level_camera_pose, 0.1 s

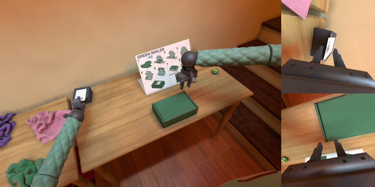R 204 724 674, 0 100 0, -92 0 -39, 39. L -519 796 682, -29 34 89, -4 -94 34, 33. Base. Camera 1659, -8 75 66, 99 11 0
R551681418500600500408500461039 L370699420471534589496406534033 B500500500

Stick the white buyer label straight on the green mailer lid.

R551681419 L370699421471534589495406534033
